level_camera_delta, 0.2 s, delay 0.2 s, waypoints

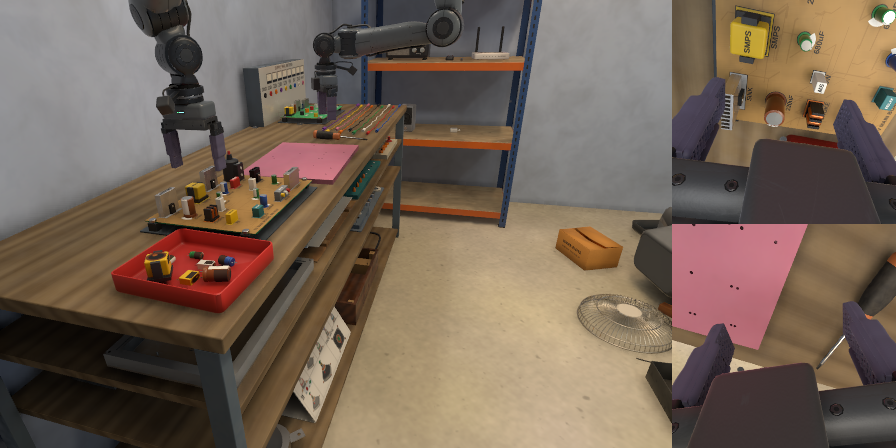R -36 252 1396, 0 100 1, -31 -1 95, 94. L -294 245 837, 0 100 0, 96 0 -29, 94. Base. Camera 1127, -1 43 90, 100 3 0

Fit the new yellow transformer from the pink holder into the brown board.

done
